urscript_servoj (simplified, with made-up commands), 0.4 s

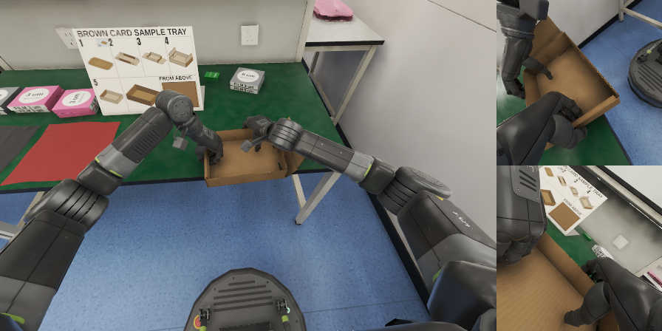R joints 64 33 -67 96 25 -53 47, 616 -74 31, 28 10 -96, 90 33 30, 75, tips 13 2 125, 21 92 125, 4 92 125, -13 87 122, -28 89 109. L joints 67 21 -53 80 69 -90 -41, 534 86 21, -2 29 -96, -6 96 29, 9, tips 15 -36 123, 22 -60 124, 4 -61 124, -12 -60 120, -27 -61 109. Torso joints 187. Base. Head -6 46. Camera 147 -8 529, 57 -7 -82, -10 -99 2
right: servoj([1.1113, 0.5716, -1.1693, 1.6811, 0.4294, -0.9212, 0.8255])
right: rq_move(55)
right: set_thumb([0.013, 0.002, 0.125])
right: set_index([0.021, 0.092, 0.125])
right: set_middle([0.004, 0.092, 0.125])
right: set_ring([-0.013, 0.087, 0.122])
right: set_little([-0.028, 0.089, 0.109])
left: servoj([1.1623, 0.3661, -0.9335, 1.3924, 1.1981, -1.5657, -0.7069])
left: rq_move(230)
left: set_thumb([0.015, -0.036, 0.123])
left: set_index([0.022, -0.060, 0.124])
left: set_middle([0.004, -0.061, 0.124])
left: set_ring([-0.012, -0.060, 0.120])
left: set_little([-0.027, -0.061, 0.109])
set_torso([0.187])
set_base([0.000, 0.000, 0.0000])
set_head([-0.1011, 0.8004])

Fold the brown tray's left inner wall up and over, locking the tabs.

right: servoj([1.0735, 0.5710, -1.1733, 1.6674, 0.3691, -0.8821, 0.8491])
right: rq_move(48)
right: set_thumb([0.015, -0.002, 0.125])
right: set_index([0.021, 0.091, 0.126])
right: set_little([-0.028, 0.090, 0.109])
left: servoj([1.1628, 0.3665, -0.9336, 1.3891, 1.1993, -1.5687, -0.7088])
left: rq_move(164)
left: set_thumb([0.015, -0.024, 0.124])
left: set_index([0.020, -0.076, 0.125])
left: set_middle([0.004, -0.072, 0.125])
left: set_ring([-0.012, -0.070, 0.121])
left: set_little([-0.027, -0.072, 0.109])
set_head([-0.1035, 0.8004])
